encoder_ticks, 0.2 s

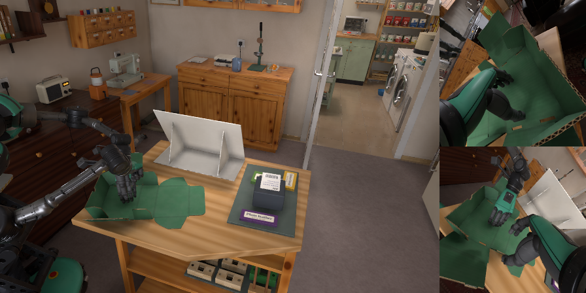R joints 79 27 -44 68 89 -91 -53, 595 -115 154, 4 3 -100, 7 100 3, 54, tips 15 7 124, 24 74 126, 6 77 125, -10 40 66, -21 39 59. L joints 79 35 -76 86 95 -58 -44, 545 33 17, 10 -1 -99, -8 100 -1, 80, tips 15 1 124, 21 -94 125, 4 -94 125, -13 -95 122, -27 -94 107. Torso joints 230. Base. Camera 801 -950 791, 11 86 -49, 99 -11 3
2943,2361,1548,2822,3066,1012,1441,54,15,7,124,24,74,126,6,77,125,-10,40,66,-21,39,59,2943,2449,1181,3026,3127,1383,1543,80,15,1,124,21,-94,125,4,-94,125,-13,-95,122,-27,-94,107,230,0,0,2048

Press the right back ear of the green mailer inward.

2964,2321,1532,2737,3043,1021,1394,34,15,19,124,24,69,125,6,65,125,-10,40,66,-21,39,58,2936,2450,1182,3025,3131,1391,1537,65,19,-8,125,21,-94,125,4,-94,125,-13,-95,122,-28,-96,107,229,0,0,2048
